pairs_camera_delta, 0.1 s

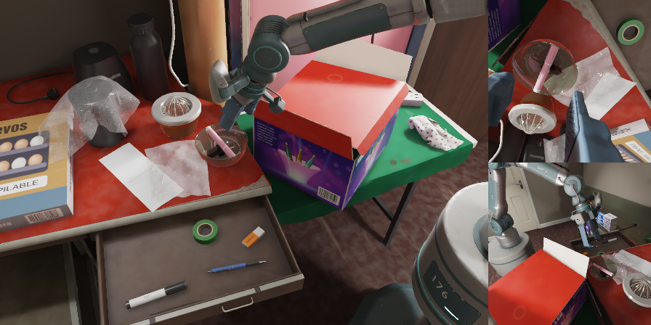R -38 -91 904, -35 47 81, -64 52 -57, 60. Camera 850, -2 -69 -72

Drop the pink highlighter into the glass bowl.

done
